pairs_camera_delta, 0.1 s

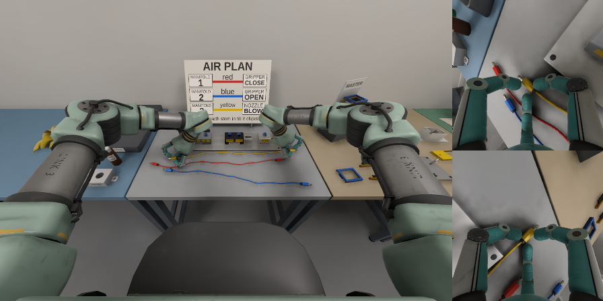R 305 -2 705, 58 53 62, 47 40 -79, 23, tips 0 -19 133, 17 10 133, -17 10 133. L -233 35 670, -59 58 57, 36 -44 82, 23, tips 0 19 132, 17 -10 133, -17 -11 133. Base. Head 0 46. Camera 517, 0 -69 -72

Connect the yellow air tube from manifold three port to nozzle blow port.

R: position x=+0 y=+2 z=+2 rotation rx=-0.1 ry=-0.7 rz=-0.7 grip=-9 thumb thumb_x=+0 thumb_y=+4 thumb_z=+0 index index_x=-5 index_y=-2 index_z=+0 middle middle_x=+5 middle_y=-3 middle_z=+0 | L: position x=+3 y=-1 z=+4 rotation rx=+0.0 ry=-1.1 rz=-0.3 grip=-8 thumb thumb_x=+0 thumb_y=-4 thumb_z=+0 index index_x=-4 index_y=+2 index_z=+0 middle middle_x=+4 middle_y=+4 middle_z=+0 | base forward=+0 left=+0 turn_left=+0.0
